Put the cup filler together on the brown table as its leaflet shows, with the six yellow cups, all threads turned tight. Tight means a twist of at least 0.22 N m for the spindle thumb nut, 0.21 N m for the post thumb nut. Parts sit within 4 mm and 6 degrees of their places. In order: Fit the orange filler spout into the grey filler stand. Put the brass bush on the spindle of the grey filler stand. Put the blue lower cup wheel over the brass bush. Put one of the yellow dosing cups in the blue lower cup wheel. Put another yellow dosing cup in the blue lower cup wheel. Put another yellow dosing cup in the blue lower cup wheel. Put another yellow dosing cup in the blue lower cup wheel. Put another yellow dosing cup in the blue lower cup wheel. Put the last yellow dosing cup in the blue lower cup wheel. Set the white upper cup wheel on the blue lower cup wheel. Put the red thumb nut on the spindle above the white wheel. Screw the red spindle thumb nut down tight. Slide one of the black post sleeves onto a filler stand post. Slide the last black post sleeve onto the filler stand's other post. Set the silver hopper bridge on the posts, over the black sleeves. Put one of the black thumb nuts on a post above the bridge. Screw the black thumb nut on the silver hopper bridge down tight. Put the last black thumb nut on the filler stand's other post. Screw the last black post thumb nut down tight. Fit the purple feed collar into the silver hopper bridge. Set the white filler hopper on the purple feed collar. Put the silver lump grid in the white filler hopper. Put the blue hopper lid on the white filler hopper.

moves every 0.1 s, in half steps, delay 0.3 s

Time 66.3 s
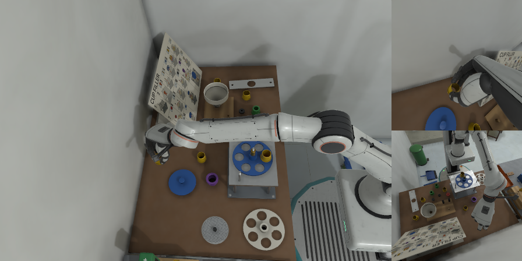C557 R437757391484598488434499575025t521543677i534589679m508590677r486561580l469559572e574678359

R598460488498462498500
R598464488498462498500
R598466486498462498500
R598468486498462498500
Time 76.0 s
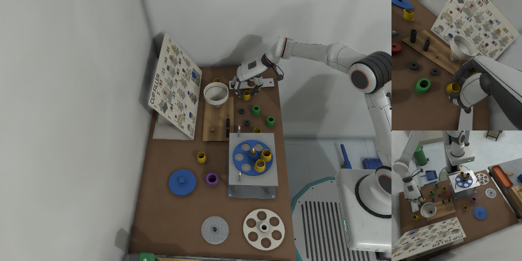C557 R532783483500600500400500508034t522539676i533596678m509595677r486557592l470556583e609674404

Rt500504500i500495500m500495500
Rt500501500i500499500m500499500
Rt500506498i500499499m500498499r500500499l501500499
Rt501511497i499497499m500496498r500500496l501501496
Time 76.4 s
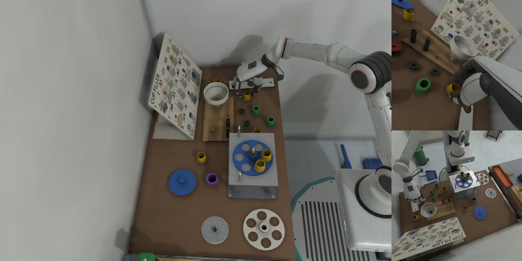C557 R532783483500600500400500508028t522541677i534591678m509590678r486557594l470556584e609674404

Rt501513497i499495499m500495498
Rr500500496l501501496
Ri499493498m499493497r500500496l501501497
Rr500500496l501501497
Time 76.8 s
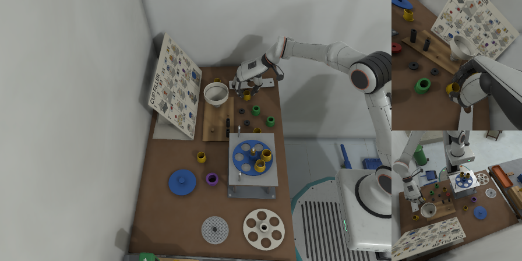C557 R532783483500600500400500508026t522543676i534591678m509590678r486557591l470556582e609674404

Rr500501496l500501497
Rm500494498r500501496l500500497
R500494498r499501496l500501497
R500476496
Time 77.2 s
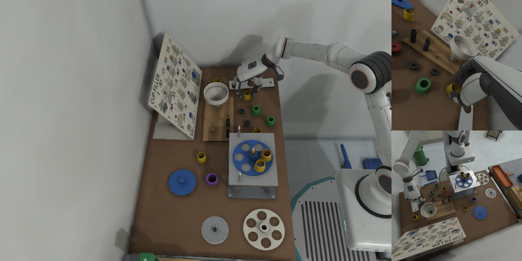C557 R532783483500600500400500508025t522543677i533590678m508589677r486557586l470557578e609674404

R501454492t500512497r499501497l500501497
R502432476
R502424458r500502498
R502426438500502500500
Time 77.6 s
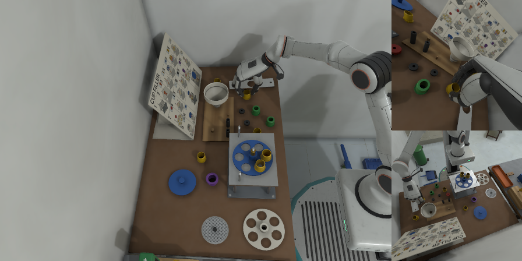C557 R532782483500600500400500508025t522543677i533590678m509589678r486558582l469559574e609674403

R504434422
R504444414500502498500
R503450410498502498500
R503456406498502498500
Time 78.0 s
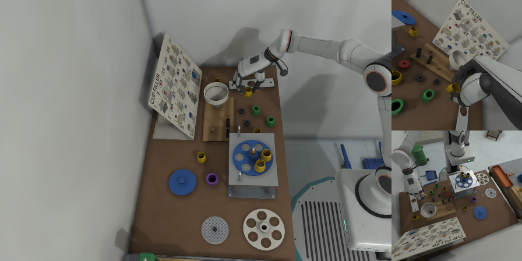C557 R532765472499600501400499509025t521543677i533590678m509589678r486560580l469559572e613665393

R505458406498502500500
R503460404498502500500
R503462404498502498500
R504464402498502498500
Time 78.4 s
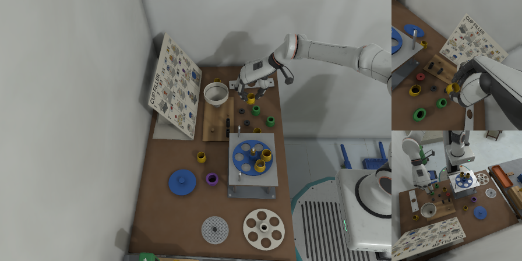C557 R532755453500600502401500511025t521543677i533590678m509589678r486560580l469559572e620655376

R503466404498502500500
R504468402496502500500
R504472402
R504476400498502500500
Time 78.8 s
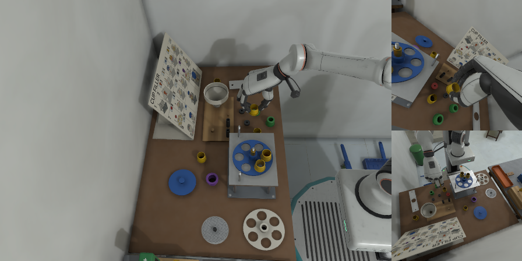C557 R533748435500600502401500513025t521543677i533590678m509589678r486560580l469559572e629650360

R504482402
R503494404498502500500
R504510414
R504524442
